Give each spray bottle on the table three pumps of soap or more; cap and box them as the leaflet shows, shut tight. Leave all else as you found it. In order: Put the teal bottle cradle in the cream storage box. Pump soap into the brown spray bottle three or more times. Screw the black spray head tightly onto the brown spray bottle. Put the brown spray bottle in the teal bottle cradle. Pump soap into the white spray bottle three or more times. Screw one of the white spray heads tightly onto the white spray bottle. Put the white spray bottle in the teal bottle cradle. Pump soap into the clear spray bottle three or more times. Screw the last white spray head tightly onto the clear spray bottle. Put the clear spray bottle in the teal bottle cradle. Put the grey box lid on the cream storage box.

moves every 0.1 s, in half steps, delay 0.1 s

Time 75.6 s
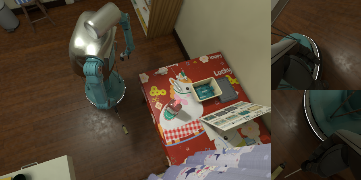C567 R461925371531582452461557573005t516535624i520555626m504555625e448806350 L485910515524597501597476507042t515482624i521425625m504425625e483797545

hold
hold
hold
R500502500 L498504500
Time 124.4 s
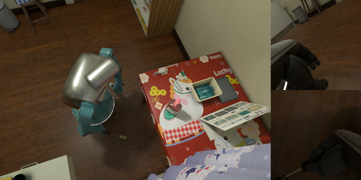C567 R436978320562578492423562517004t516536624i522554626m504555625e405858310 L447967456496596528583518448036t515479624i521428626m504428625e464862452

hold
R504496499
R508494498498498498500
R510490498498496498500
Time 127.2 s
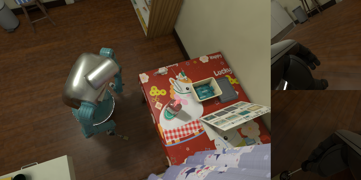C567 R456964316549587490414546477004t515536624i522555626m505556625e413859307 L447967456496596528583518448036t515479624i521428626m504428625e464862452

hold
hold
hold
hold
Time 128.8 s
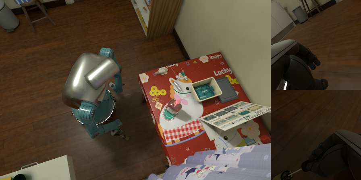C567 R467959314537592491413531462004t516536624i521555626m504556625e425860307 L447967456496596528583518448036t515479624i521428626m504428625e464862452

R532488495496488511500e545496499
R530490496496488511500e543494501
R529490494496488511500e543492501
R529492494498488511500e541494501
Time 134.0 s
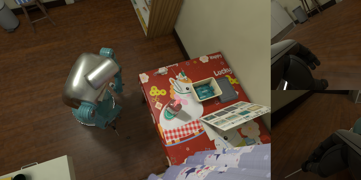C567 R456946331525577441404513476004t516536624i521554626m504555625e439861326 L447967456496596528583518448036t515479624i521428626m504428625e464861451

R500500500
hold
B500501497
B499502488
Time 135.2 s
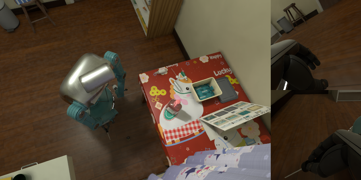C567 R435947324509577437401513502004t516536624i521554626m504555625e418861323 L459967447503596528567519428036t515479624i521428626m504428625e475861438

B495512427
B495512431
B495510436
B496509444
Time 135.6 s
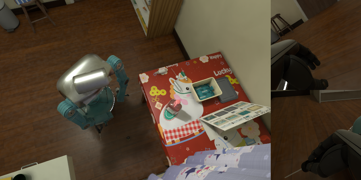C567 R417947323495577436404513524004t516536624i521554626m504555625e400861325 L468967437510596526549519415036t515479624i521428626m504428625e482861424

B497507454
B498506466
B499504478
B499501490
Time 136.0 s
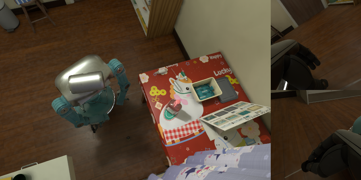C567 R406947323486577438408513537004t516536624i521554626m504555625e389861329 L472967429513596525536519409036t515479624i521428626m504428625e484861415

B501501494
B504502489
B507505478
Rt499513496 B510507468
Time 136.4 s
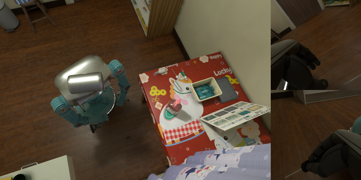C567 R404946323484577438409513540004t516536624i521554626m504555625e388861329 L474967427514596524533518408036t515479624i521428626m504428625e485861412

B513509459
B515511451
B517512443
B520513437
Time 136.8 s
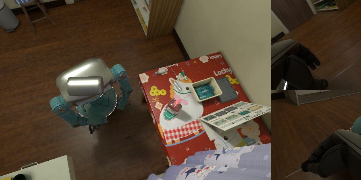C567 R399947321476577441415513551004t515536624i521554626m504555625e384861329 L481967415517596522522519404036t515479624i521428626m504428625e491861399

B522514432
B523515427
B524515423
B525516421
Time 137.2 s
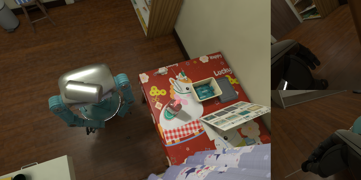C567 R391946318465577447427513567004t515536624i521554626m504555625e377861329 L490967394521596518502518402036t515479624i521428626m504428625e496861376

B525516421
B525516421
B525516422
B524515424
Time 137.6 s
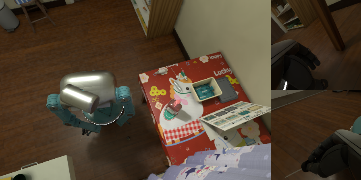C567 R380947318453577457446513583004t515536624i521554626m504555625e370861331 L495967366525596513478519404036t515479624i521428626m504428625e496861348

B522515428
B521514434
B519513440
B517511446
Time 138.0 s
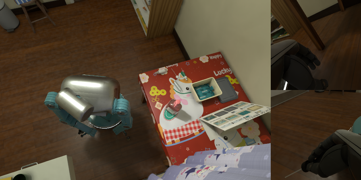C567 R371946319444577468465513593004t515536624i521554626m504555625e364861335 L494967341527596507457519411036t515479624i521428626m504428625e491861323

B514509453
B512508462
B509506471
B506504481
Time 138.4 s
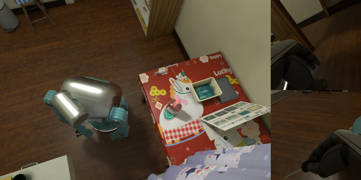C567 R365947321440577477479513597004t515536624i521554626m504555625e360861338 L489967325528596503445519419036t515479624i521428626m504428625e484861308

B503502491
hold
hold
hold
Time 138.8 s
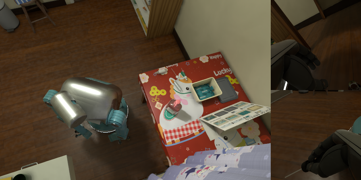C567 R363947322440577479483513598004t515536624i521554626m504555625e359861339 L488967321528596502442519421036t515479624i521428626m504428625e482861304

Rt501513496m501493496
hold
hold
L503502495501516506500t500502500i500498500m500498500
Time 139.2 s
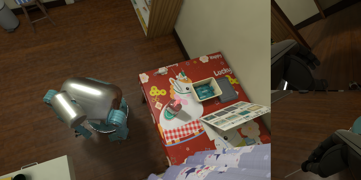C567 R363947322440577479483513598004t515535624i521554626m504555625e359861339 L488967322528596502442518421036t515479624i521428626m504428625e482861304

L506504489502530510500
L507506486503536512500
L505506487503536514500
L505504487503538514500
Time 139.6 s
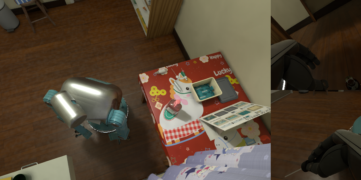C567 R363947322440577479483513598004t515535624i522554626m504555625e359861339 L489968320523597499428516432040t515481624i521426626m504426625e484861304

L507504484503538514500
L507506486503538514500
L507506486503536512500
L507506486503536512500
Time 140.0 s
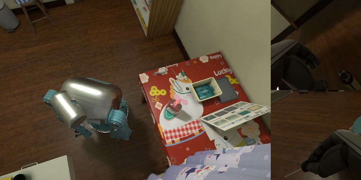C567 R363947322440577479483513598004t515535624i522554626m504555625e359861339 L490969316512599497411509455040t515481624i521426626m504426625e488861303

L507506486503536514500
L507504486503538514500
L507504486503538512500
L507506484503536512500
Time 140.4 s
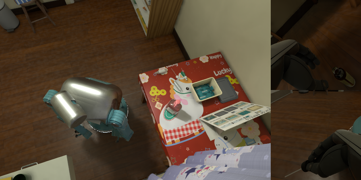C567 R363947322440577479483513598004t515535624i522554626m504555625e359861339 L491970314502600497402501480040t515481624i521426626m504426625e492860301

L507506484503536514500
L507506484503536514500
L507506486503536514500
L507506486503536512500
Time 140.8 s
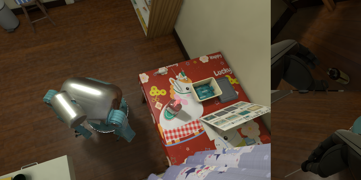C567 R363947322440577479483513598004t515535624i522554626m504555625e359861339 L492972310492600500401492507040t515481624i521426626m504426625e495858299

L507504486503534512500
L502502491502522508500
hold
L500500498
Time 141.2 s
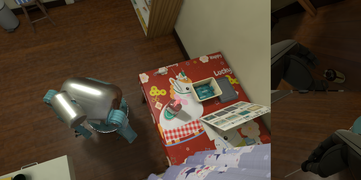C567 R363947322440577479483513598004t515535624i522554626m504555625e359861339 L493972308485599505406484529040t515481624i521426626m504426625e498857298

L500500498500500500500
hold
L500508500
L502524500
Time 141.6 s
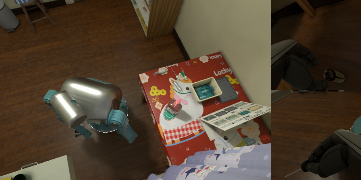C567 R363947322440577479483513598004t515535624i522554626m504555625e359861339 L493972308485599505406484530040t515481624i521426626m504426625e498857297

L502534502500500498500
L502532502
L500526502
L500522500
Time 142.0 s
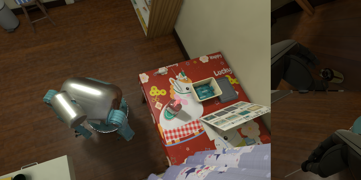C567 R363947322440577479483513598004t515535624i522554626m504555625e359861339 L493978308486599505406485530040t515481624i521426626m504426625e492860303

L500520500
L500518500
L500512500
hold
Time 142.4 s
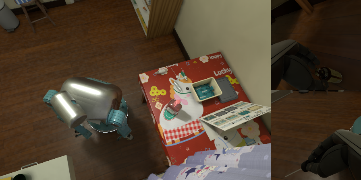C567 R363947322440577479483513598004t515535624i522554626m504555625e359861339 L493983308486599505406485530040t515481624i521426626m504426625e485862309

L500502500
hold
hold
Lt500497500i500503500m500502500
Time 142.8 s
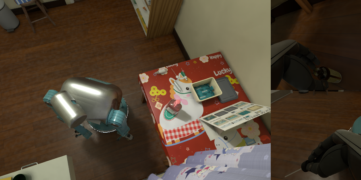C567 R363947322440577479483513598004t515535624i522554626m504555625e359861339 L493984308486599505406485530040t515481624i521426626m504426625e483862311

Lt500495500i500506500m500505500
hold
Lt500496500i500506500m500505500
Lt500497500i500506500m500505500
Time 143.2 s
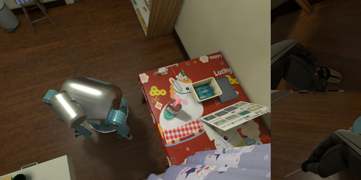C567 R363947322440577479483513598004t515535624i522554626m504555625e359861339 L493984308486599505406485530032t515477624i521431626m504430625e483862311

Lt500497500i500506500m500505500
Lt500497500i500506500m500505500
Lt500496500i500506500m500505500
Lt500496500i500506500m500505500
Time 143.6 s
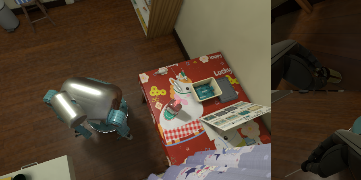C567 R363947322440577479483513598004t515535624i522554626m504555625e359861339 L493984308486599505406485530022t515474624i521437626m504435625e483862311

Lt500496500i500506500m500505500
Lt500499500m500505500
Li500503499m501500500
Lt500495499i500504499m500500499
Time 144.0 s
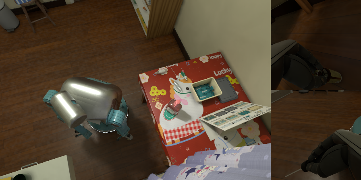C567 R363947322440577479483513598004t515535624i522554626m504555625e359861339 L493984308486599505406485530015t515472625i521443626m504441625e483862311

Li500503499
Lt501493499m500501500
Rt501514495 Lt501495499i500504499
hold
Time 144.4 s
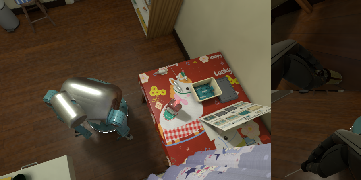C567 R363947322440577479483513598004t515535624i522554626m504555625e359861339 L493984308486599505406485530014t515471624i521443626m504441625e483862311

hold
hold
hold
hold
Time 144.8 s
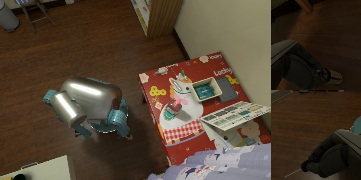C567 R363947322440577479483513598004t516536624i522554626m504555625e359861339 L493984308486599505406485530014t515471624i521443626m504441625e483862311

hold
hold
hold
hold
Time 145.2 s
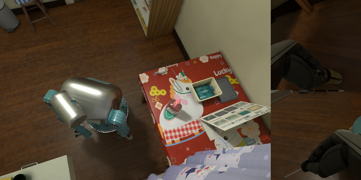C567 R363947322440577479483513598004t516536624i522554626m504555625e359861339 L493984308486599505406485530014t515470624i521443626m504441625e483862311

hold
hold
hold
Lt501495499i499505498m500502499
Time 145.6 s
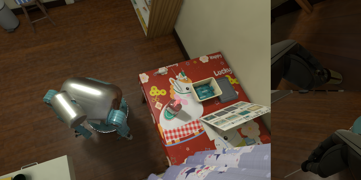C567 R363947322440577479483513598004t516536624i522554626m504555625e359861339 L493984308486599505406485530014t515470624i521443626m504441625e483862311

Lt501494499
hold
Li500504499
hold
